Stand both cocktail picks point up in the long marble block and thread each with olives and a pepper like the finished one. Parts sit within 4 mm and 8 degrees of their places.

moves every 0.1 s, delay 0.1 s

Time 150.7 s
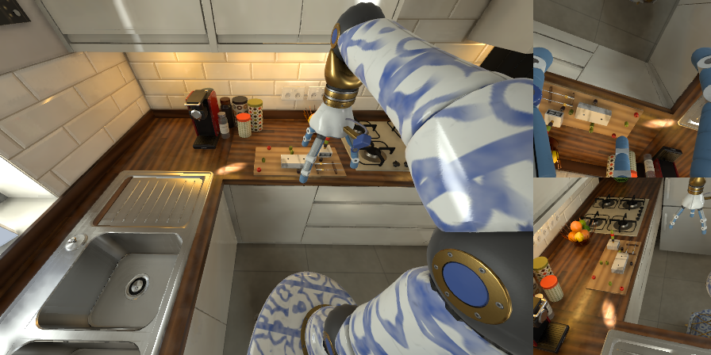C546 R535576338500600499401500517142t500418647i571541647m429541647e543532260

hold
B502500500
B507501500
B515503500
B522504500
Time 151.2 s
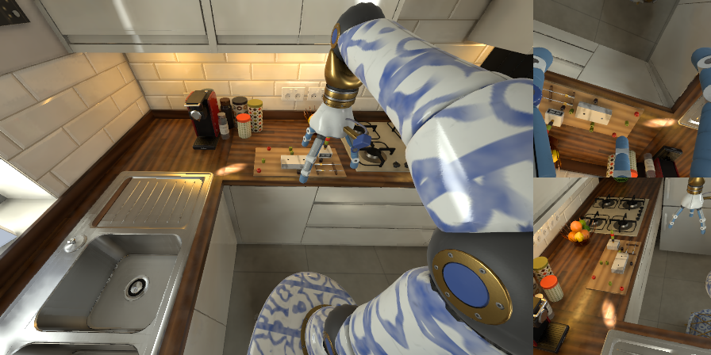C546 R535575339500600500401500517142t500418647i571541647m429541647e543532260

B528505500
B534506500
B538506500
B541507501
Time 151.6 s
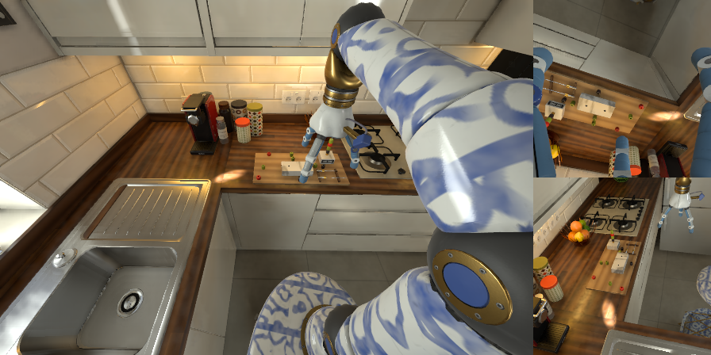C546 R535575338500600500401500517142t500418647i571541647m429541647e543532258

B544508501
B545508500
B544507500
B542507500
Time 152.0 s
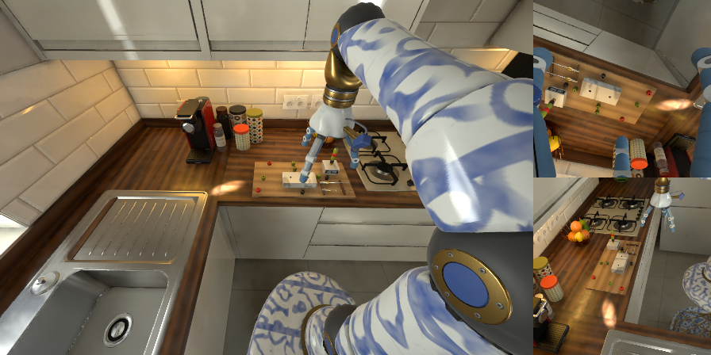C546 R535576338500600499401500517142t500418647i571541647m429541647e543532257

B539507500
B535506500
B531505500
B525504500
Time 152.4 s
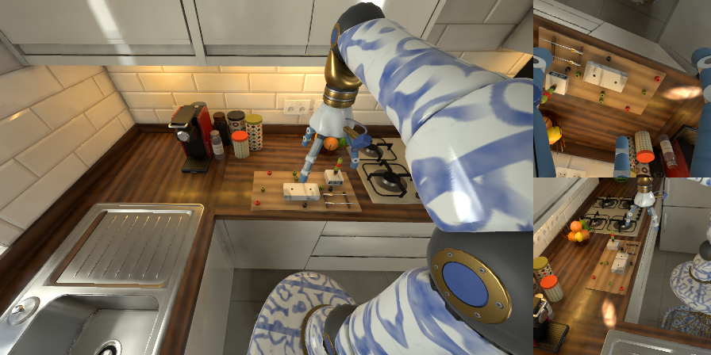C546 R535576338500600499401500517142t500418647i571541647m429541647e543532258

B518503500
B511502500
hold
hold
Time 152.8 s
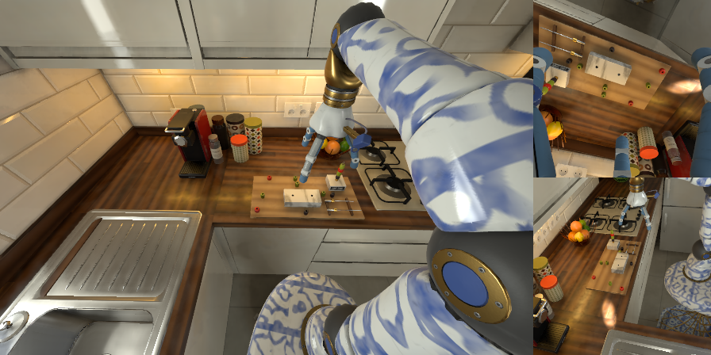C546 R535576338500600499401500517142t500418647i571541647m429541647e543532259

hold
hold
hold
R502501502499500499500t500506500i495497500m505497500
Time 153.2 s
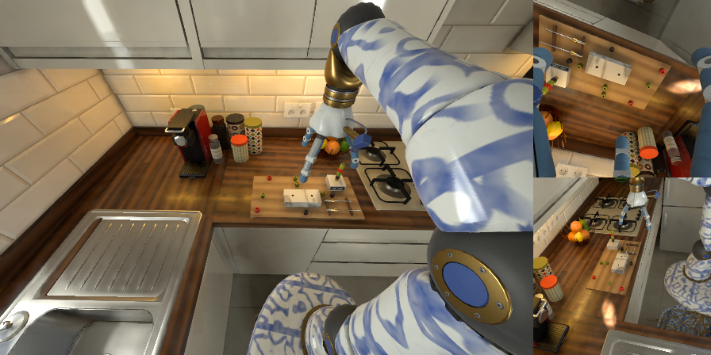C546 R535576338500600499401500517142t500418647i571541647m429541647e543532260

R506505506498499498500t500512500i490494500m510494500
R512518512498498498500i490494500m510494500
R518530517497498497500t500509499i491495499m509495499
R521537520496497496500t500506500i491495500m509495500
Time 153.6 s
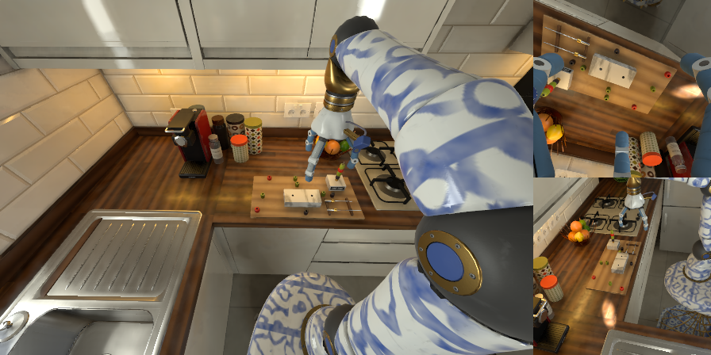C546 R539581342502600496401503515124t500430647i561535647m439535647e543532263

R521539522496497495500t500506500i490495500m510495500
R521539522496497495500t500506500i490494500m510494500
R521539521496497495500t500507500i490494500m510494500
R522539521497498495500t500507500i490494500m510494500
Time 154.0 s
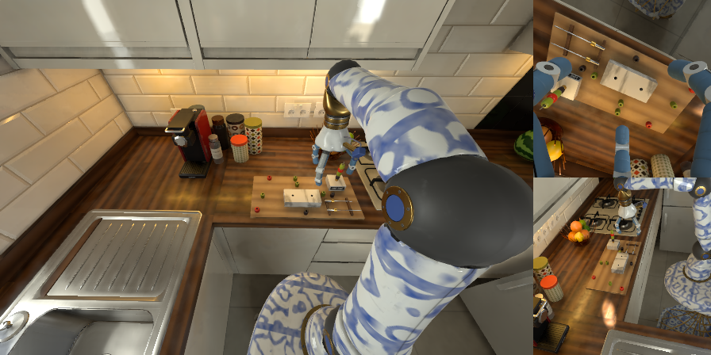C546 R549601352510599489401511509099t500438647i548528647m452528647e541535278

R522539522497498496500t500508500i490494500m510494500
R521539522497497496500t500508500i490494500m510494500
R522539522497497495500t500509500i490494500m510494500
R522539521497497495500t500509500i489494500m511494500
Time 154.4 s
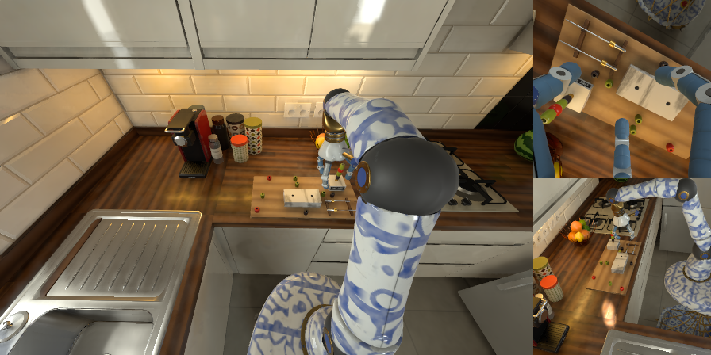C546 R558616361516597484402517505078t500447647i538522647m462522647e541539288

R521539521496497495500t500509500i489494500m511494500
R520538521497497495500t500512500i489494500m511494500
R519535520497498496500t500512500i489494500m511494500
R515526515498498497500t500512500i489494500m511494500
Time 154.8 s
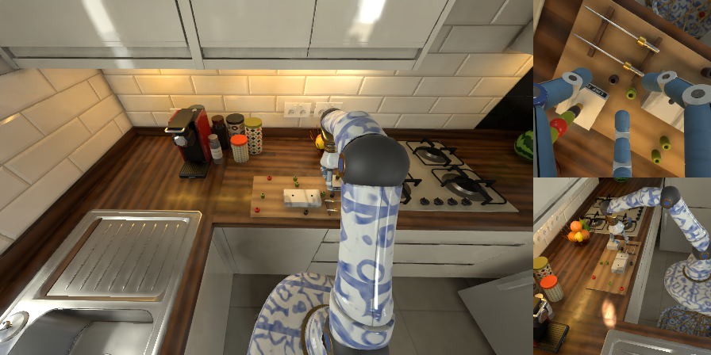C546 R568633370523595479403524500051t500459647i526515647m474515647e542548304

R509516509t500512500i495497500m505497500
R503507504t500512500i495497500m505497500
R501502501500500499500t500512500
Rt500506497i489493495m511493495
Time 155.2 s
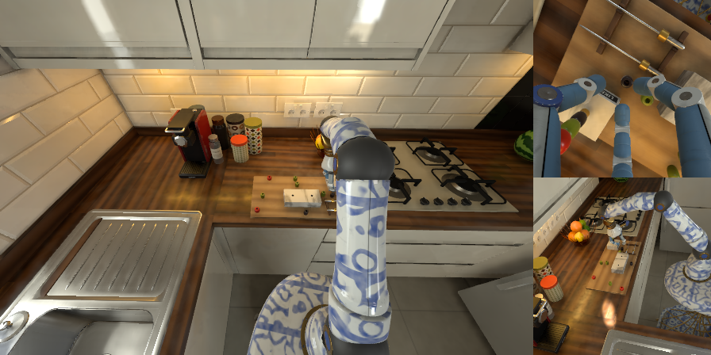C546 R571640373526594477403526498027t500476647i518510647m482510647e543554311

Rt500502500i499499500m501499500
Rt500503499i497498498m503498498
Rt500511496i490494494m510494494
R500503500t500502501i503502501m497502501
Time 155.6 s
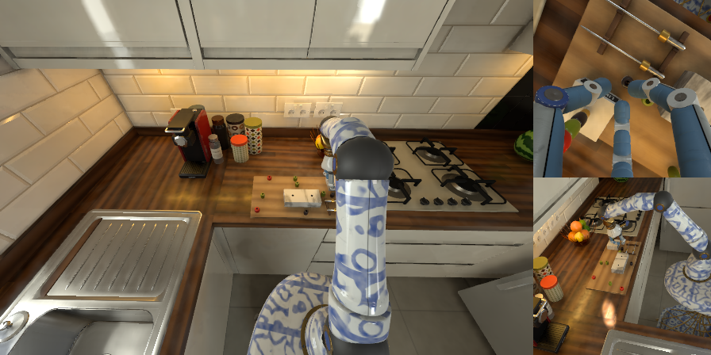C546 R571640373526594477404526498018t500480646i513508645m487508645e543554311

R499509499
R499516498
R499522498
R499523499
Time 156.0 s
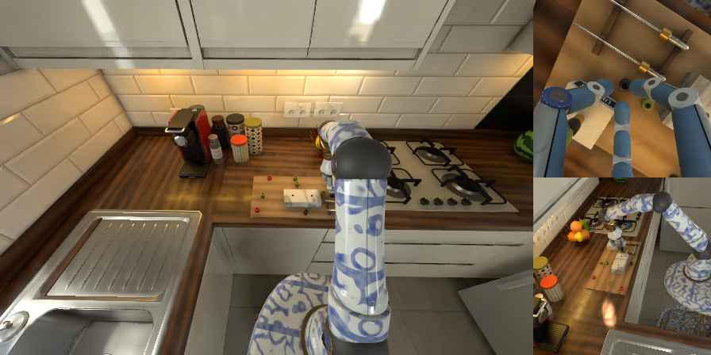C546 R571645373526594477404526498021t500481647i516509646m484509646e543554312

R500518500
R500511499t500506500i496498500m504498500
R500505499
R500502500t500506500i496497500
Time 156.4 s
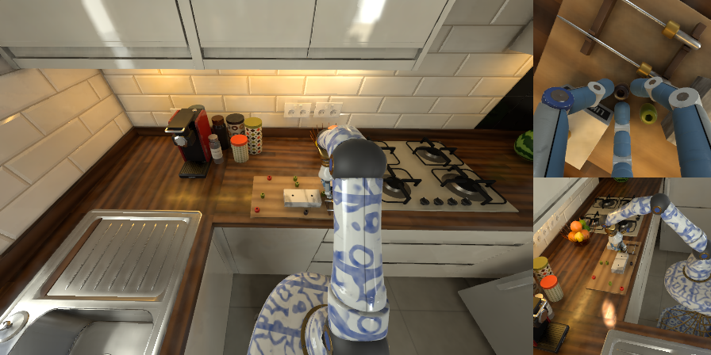C546 R571652372526594477404526498019t500483647i515509647m485509647e543557314

Rt500504500i496497500m504497500
Rt500503499i497498499m502498499
Rt500504497i495497497m504498497
Rm504498497
R500496500
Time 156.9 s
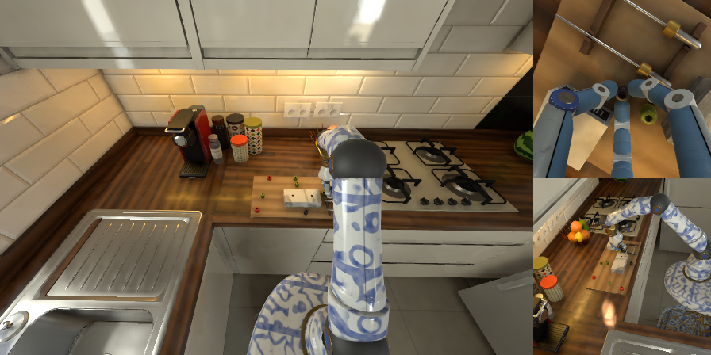C546 R571652372526594477404526498013t500486647i513508647m487508646e543557314

R500487500i496498498m503498499
R497482503500503500500
R491482508500510500500
R483486515500515500500e492513512
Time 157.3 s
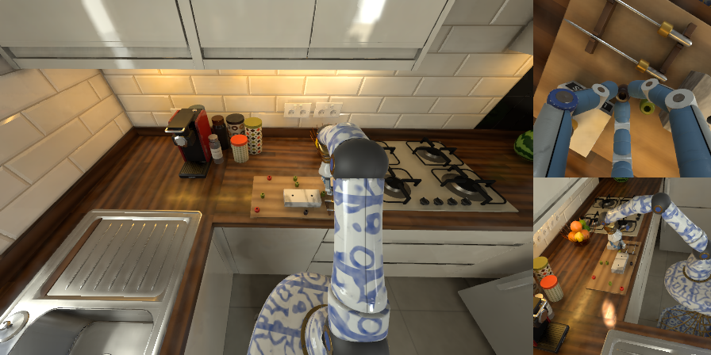C546 R570647373525594477404526502013t500486646i513508646m487508646e543556313

R476494522500517500500
R474500524500518500500
R475503523500518500500
R481507517500513501500
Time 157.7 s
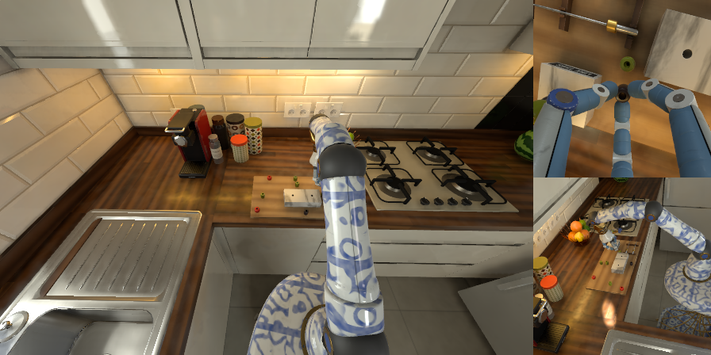C546 R559644382519594471408527527013t500486646i513508646m487508647e539564320

R491513509500506501500
R498513503
hold
R500501500
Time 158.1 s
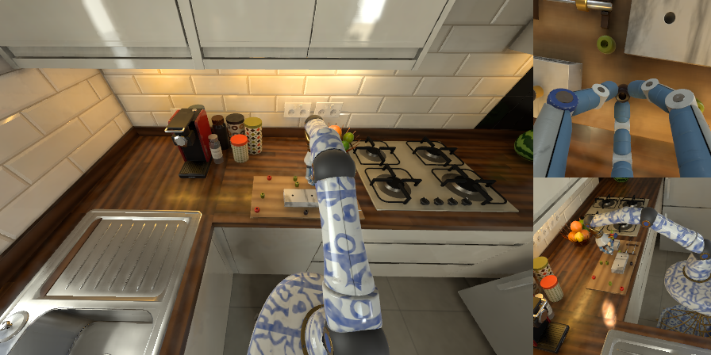C546 R555649386515594469410526535013t500486646i513508646m487508647e539572326

Rt500503499i496497498m505498498
R500500500
R500501500
R500504500
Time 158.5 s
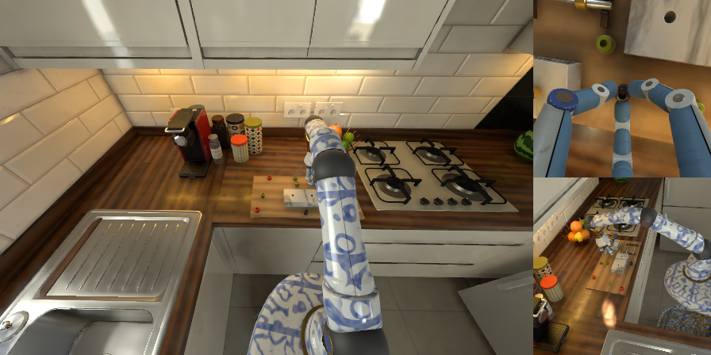C546 R555649386515594469410526535013t500486646i513508646m487508646e539572326

R500506500
R500506500
R500505500t500502500i498499499m502499499
R500503500t500500499i499500500m501500500
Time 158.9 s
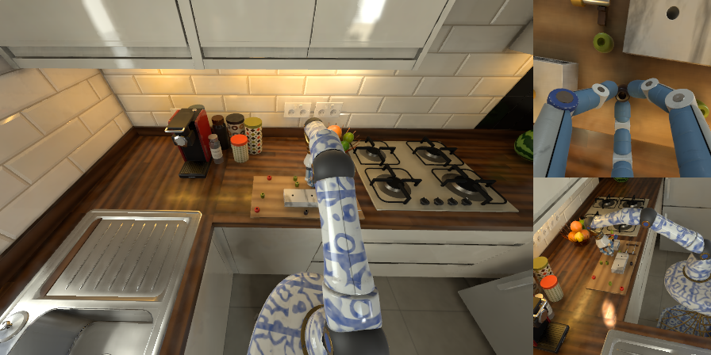C546 R555651386515594469410526535013t500486646i513508646m487508646e539573326

Rt500499500i501500500m499501500
Rt500498500i501501500m498501500
Rt500498500i502501500m498501500
Rt500497500i503502500m497501500
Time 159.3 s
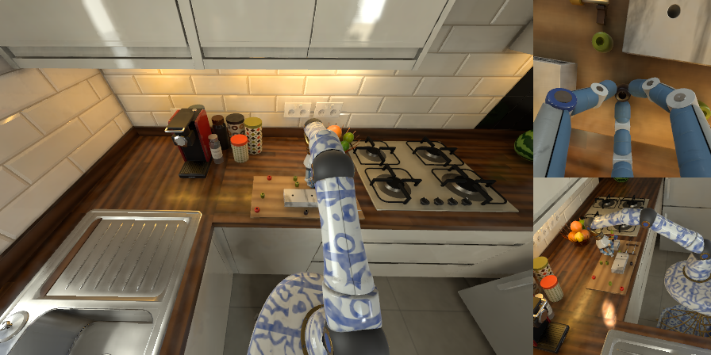C546 R555652386515594469410526535017t500484647i514509647m486509647e539573326

Rt500496500m497501500
hold
R500499499
R500492499
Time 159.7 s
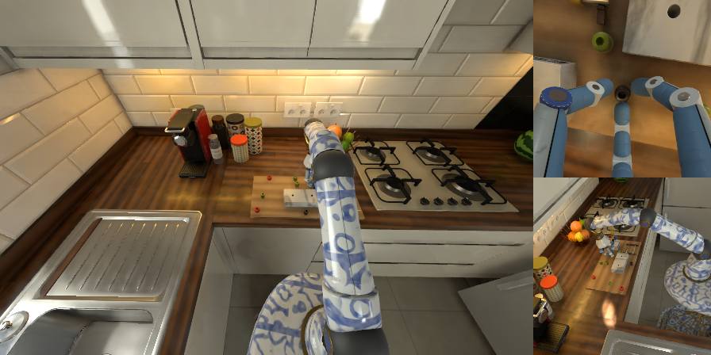C546 R555652386515594469410526535024t500480647i517510647m483510647e539573326

R500484500500501501500
R501475500501505505500
R503471498501509509500
R507475490501511512500
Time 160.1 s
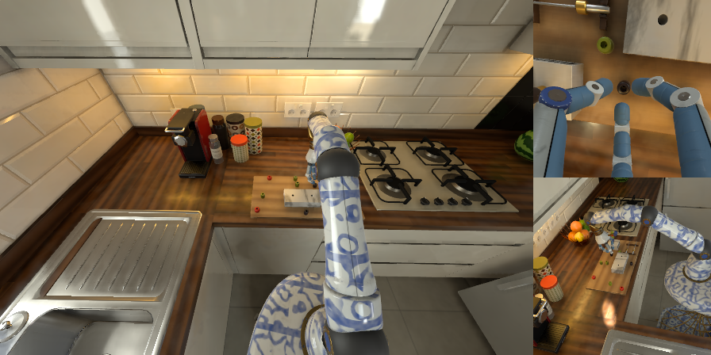C546 R555644386509595470411521540024t500480647i517510647m483510647e541571325

R511483484501511513500
R513490480501512513500
R514496479501512513500
R516499476501512513500
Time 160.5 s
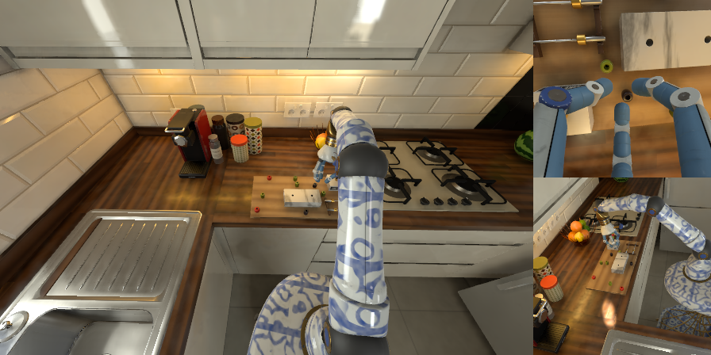C546 R559637379485595472417504556024t500480647i517510647m483510647e549563319

R517500473501512513500
R517500473501512513500i500499500
R516500474502512513500
R515501477502512513500
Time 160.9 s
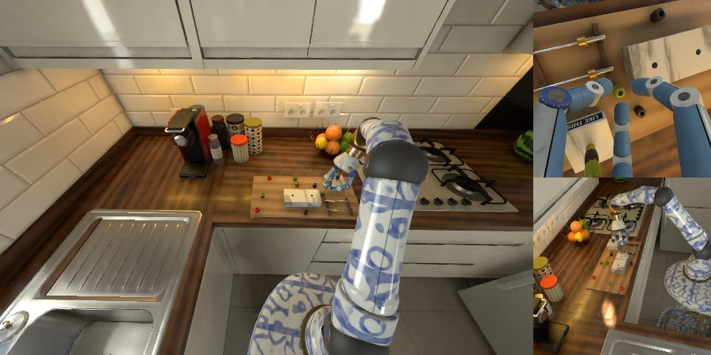C546 R567637366459589480432485572024t500480647i517510647m483510647e560554308

R513502479501512513500
R512503482501511513500
R511505483501511513500
R513510480501511512500
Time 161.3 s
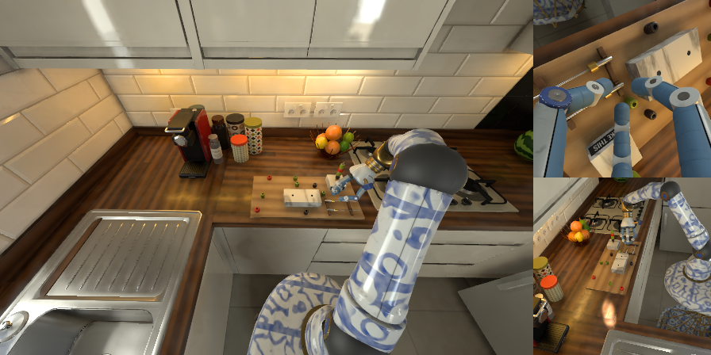C546 R571638359442581490448473581024t500480647i517509647m483510647e566552304

R514515477501510511500e516502495
R510515484500508509500
R504512494500505506500
R501507498
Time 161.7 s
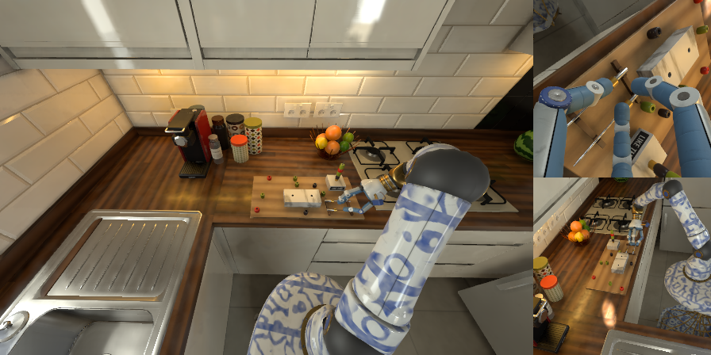C546 R575644352429570500465465587024t500480647i517509647m483510647e574554302

R501501499500501500500
hold
R500500500
R499501500
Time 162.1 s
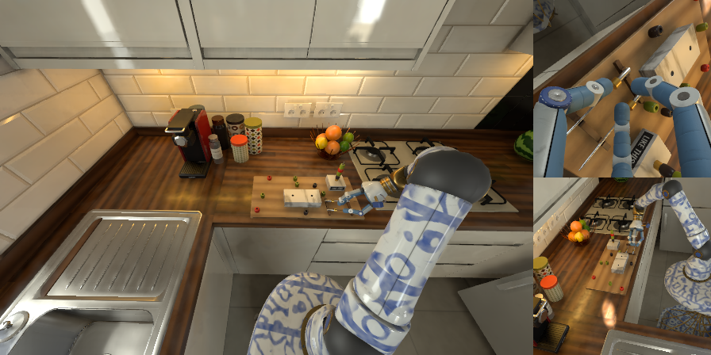C546 R575645352429570501466465587024t500480647i517509647m483510647e574554302

R494505501
R489510501
R489513501
R491513501
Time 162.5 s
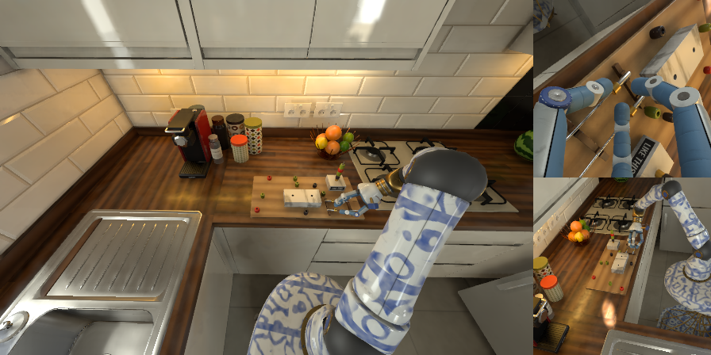C546 R572648352429570501466465587024t500480647i517509647m483510647e573554302

R493511501
R495509500
hold
R500501500
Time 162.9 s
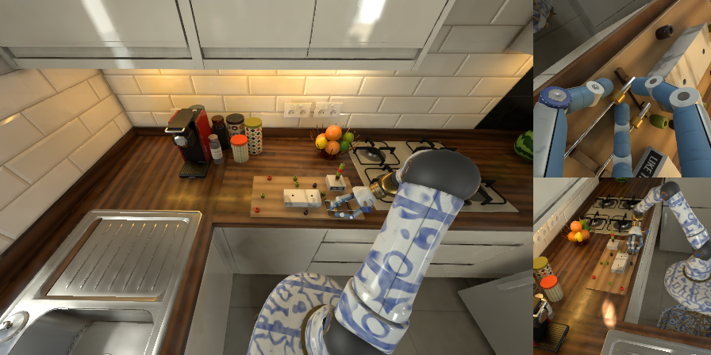C546 R570652352429570501466465587023t500481646i517509647m483510647e573555304

Rt500503500i496498500m503498500
Rt500504500i495498500m504498500
Rt500504500i495498500m505498500
Rt500504501i495497500m505497500
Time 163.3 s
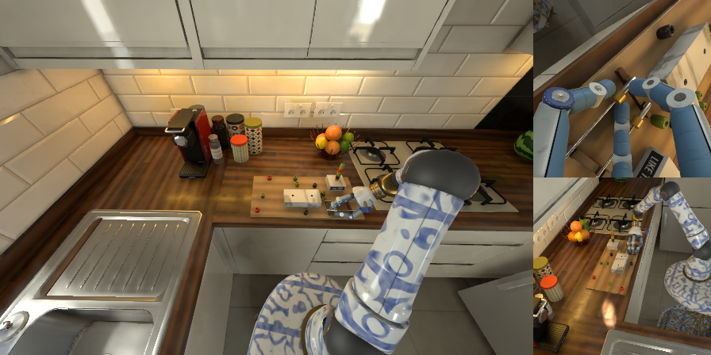C546 R570653352429571501466465587017t500484646i514508647m485508647e573555304

Rt500499501i495497500m501500500
Rt500499500i495497500
Ri494497499
Rt500504499i497499498m504497498
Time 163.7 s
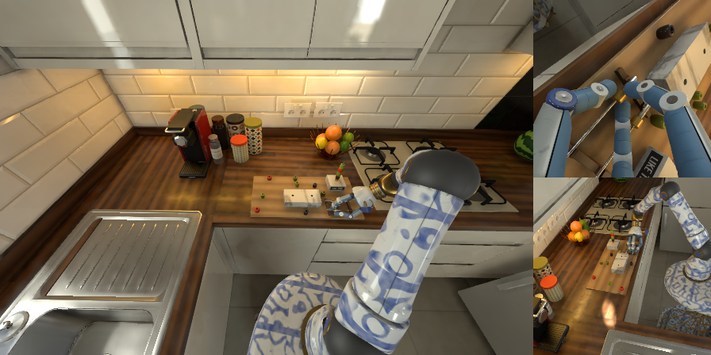C546 R570652352429570501466465587013t500484647i510505648m486509647e573555304

Rt500507497i493496495m508494496
Rt500508497i492496495m509494496
Rt500505498i493496496m507495496
Rt500505498m507495496
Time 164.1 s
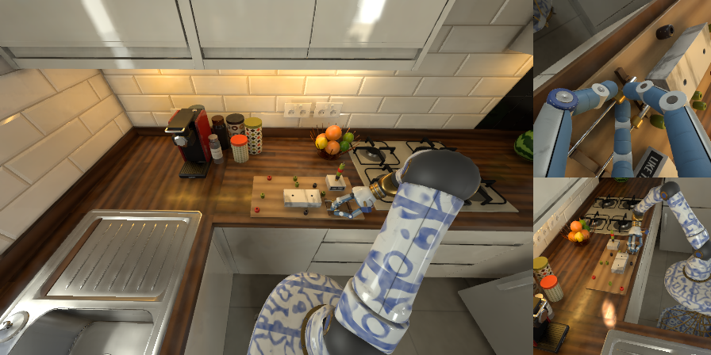C546 R570652352429570501466465587010t500486646i509505647m487508647e573555304

hold
Rt500506498
Rm508495496
R500499500t500506497
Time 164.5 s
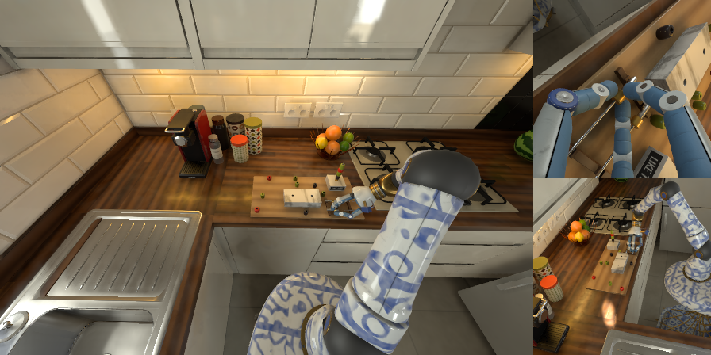C546 R570652352429570501466465587010t500486647i509505647m488508647e573555304

R500492500
R500485500
R499483500500500496500
R499483500500500492500
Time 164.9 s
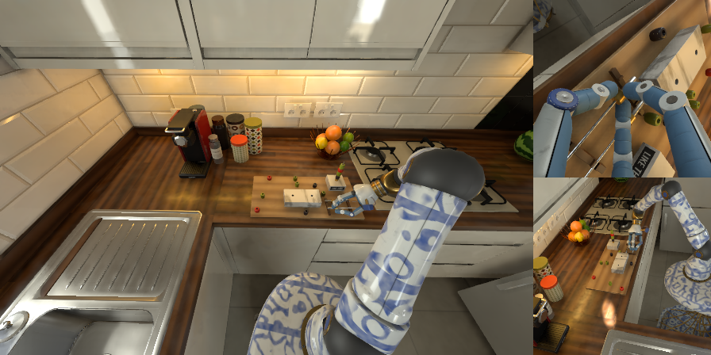C546 R570647352431572501465466587010t500486646i509505646m488508647e571552302

R498483500500500487500
R496484501500500483500
R493487503499500481500
R490491504499500481500
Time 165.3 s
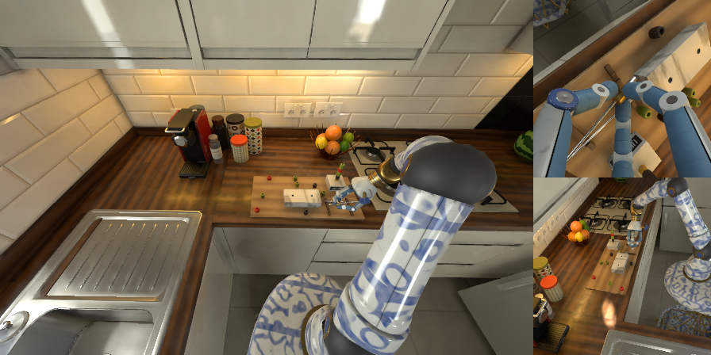C546 R569642353447585501459473587010t500486646i509505646m488508647e564546296

R489494505500500481500
R488496505500500481500
R487497506499500481500
R486498506499500481500
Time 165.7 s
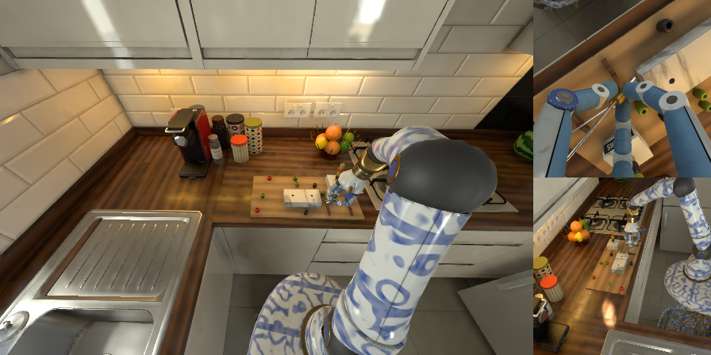C546 R565640355473596500453487587010t500486646i509505646m488508647e553540290

R485498507500500481500
R485498507500500481500
R486498506500500481500
R486498506500501481500
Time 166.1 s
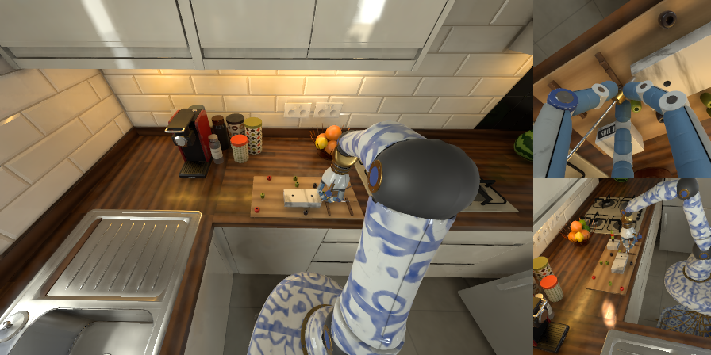C546 R559639358506600500451503587010t500486646i509505646m488508647e543538287

R487499506500501481500
R488500506499500481500
R489500505499500481500i493498497
R488499505500500481500e475507509
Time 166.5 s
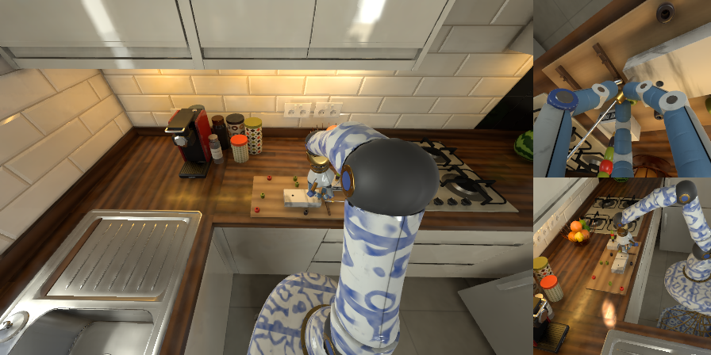C546 R554639360531595499454516587010t500486646i509505646m488508647e536539288

R484499507500500481500e471510511
R481500508500500481500
R481501508500500481500
R483500507499500483500
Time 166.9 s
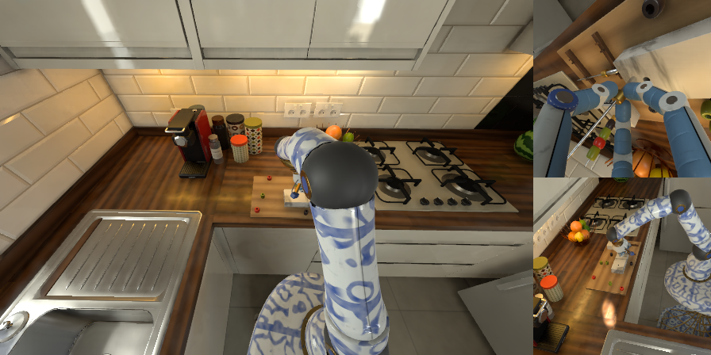C546 R548638363557582499460528587010t500486646i509505647m488509647e525544293

R487500506500500487500
R492501504500500491500
hold
R500500500500500499500
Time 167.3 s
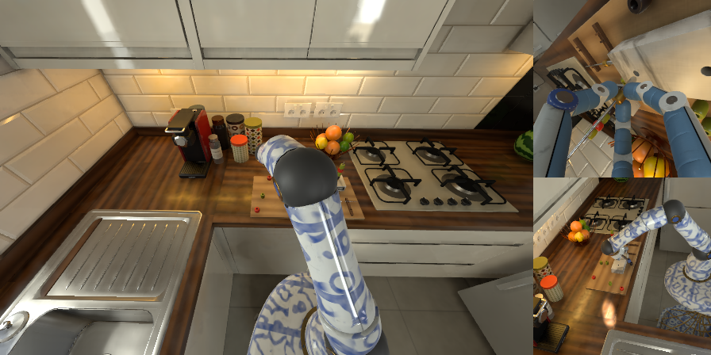C546 R544638365570571499466536587010t500486646i509505647m488509647e515550298

hold
hold
hold
R502502500500500501500
R503504500
